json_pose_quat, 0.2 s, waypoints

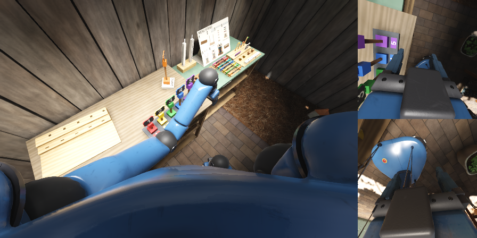R 150 -204 750, 1 0 -100, 0 -100 0, 94. L 495 -240 994, 21 -28 -94, -80 -60 0, 70. Base. Camera 95 -9 1544, 47 -7 -88, -14 -99 0
{"right": {"position": [0.150, -0.204, 0.750], "rotation": [0.001, -1.000, 0.000, -0.003], "gripper": 0.094}, "left": {"position": [0.495, -0.240, 0.994], "rotation": [0.077, 0.880, -0.442, 0.158], "gripper": 0.070}, "base": [0.000, 0.000, 0.000]}

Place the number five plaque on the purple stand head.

{"done": true}
